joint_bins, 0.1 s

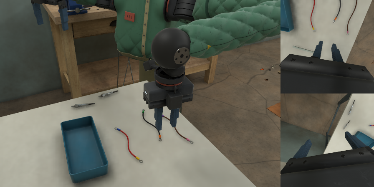R joints 110 37 -86 113 -69 98 -101, 639 -58 269, 0 0 -100, 0 100 0, 110. L joints 122 61 -121 100 104 -85 83, 769 446 125, 0 0 -100, -74 67 0, 30. Torso joints 487. Camera 1248 642 553, -73 -41 -55, -50 87 0

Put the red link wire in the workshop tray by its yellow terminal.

128 128 128 128 128 128 128 255 123 122 128 126 127 134 151 69 129
